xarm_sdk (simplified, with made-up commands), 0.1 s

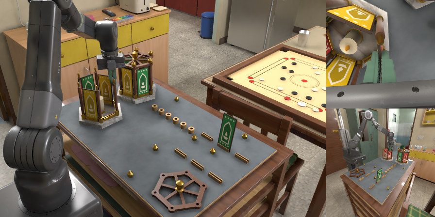R 521 305 172, 2 0 -100, 86 -51 2, 3. Base. Camera -136 -717 830, 57 61 -55, 74 -68 0
arm.set_servo_cartesian([521.1, 304.9, 171.8, 179.1, -0.2, 59.5])
arm.set_gripper_position(21)
base.move(0.0, 0.0, 0.0)

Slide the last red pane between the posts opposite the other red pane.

arm.set_servo_cartesian([520.3, 304.1, 169.7, 179.3, 0.1, 59.5])
arm.set_gripper_position(245)
base.move(0.0, 0.2, 0.0)
